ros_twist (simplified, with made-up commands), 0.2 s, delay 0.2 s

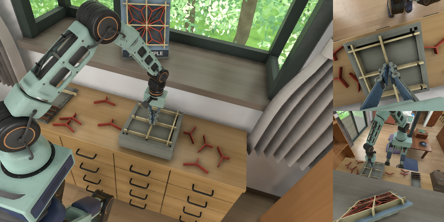R 474 -280 126, 0 -1 -100, -1 100 -1, 5. Base. Camera -269 -451 934, 71 11 -69, 26 -96 12

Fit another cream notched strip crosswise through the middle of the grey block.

twist: {linear: {x: 0.000, y: 0.001, z: -0.019}, angular: {x: 0.00, y: 0.00, z: 0.00}}
gripper: {position: 0.000}
cmd_vel: {linear: {x: 0.000, y: 0.000}, angular: {z: 0.00}}
